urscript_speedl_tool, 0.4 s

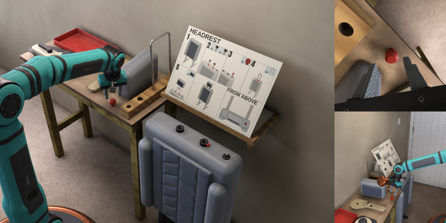R -220 1012 1297, -8 97 23, -94 1 -34, 46. Camera 1864, 1 65 76, 100 -1 0

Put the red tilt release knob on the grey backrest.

speedl(in_tool([-0.002, 0.001, 0.007, 0.00, 0.00, 0.01]), a=5)
rq_move(148)
